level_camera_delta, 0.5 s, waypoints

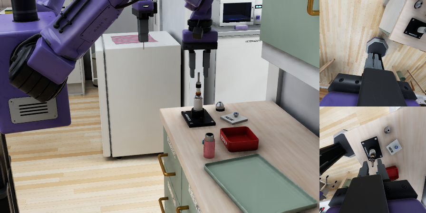R 109 318 1084, 0 100 0, 100 0 2, 28. L -59 251 1271, 0 100 0, 29 0 -96, 5. Base. Camera 467, -1 36 93, 100 2 0

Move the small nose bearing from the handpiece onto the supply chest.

R500526500500500500500 L500500500500500500495 B500500500
